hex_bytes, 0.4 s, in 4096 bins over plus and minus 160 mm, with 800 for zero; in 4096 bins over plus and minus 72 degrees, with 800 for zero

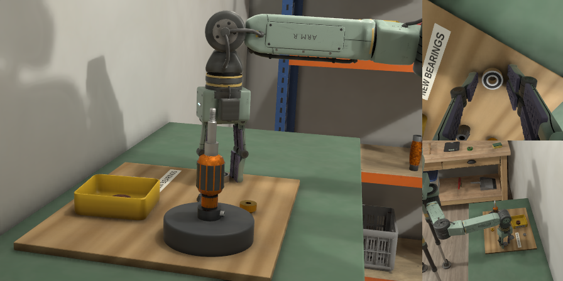R 27 308 1012, 0 100 0, 97 0 25, 46. Camera 1160, 1 24 97, 100 -3 0

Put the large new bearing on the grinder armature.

800800800800800800D57
